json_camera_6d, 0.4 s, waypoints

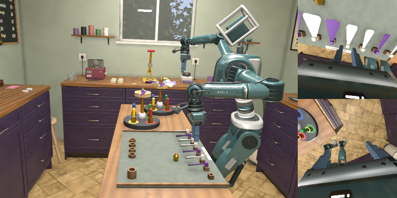R 260 -220 1865, -4 97 24, 24 -23 94, 110. L 203 166 1085, 6 97 23, -6 -23 97, 27. Base. Camera 1368, 4 -97 -24
{"right": {"position": [0.260, -0.220, 1.865], "rotation": [-0.969, -0.099, 0.227, 0.244, -0.226, 0.943], "gripper": 0.110}, "left": {"position": [0.203, 0.166, 1.085], "rotation": [-0.997, 0.067, -0.042, -0.056, -0.226, 0.973], "gripper": 0.027}, "base": [0.000, 0.000, 0.000]}

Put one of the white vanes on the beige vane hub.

{"right": {"position": [0.260, -0.220, 1.865], "rotation": [-0.969, -0.099, 0.228, 0.244, -0.226, 0.943], "gripper": 0.110}, "left": {"position": [0.203, 0.199, 1.094], "rotation": [-0.997, 0.063, -0.043, -0.057, -0.247, 0.967], "gripper": 0.027}, "base": [0.000, 0.000, 0.000]}
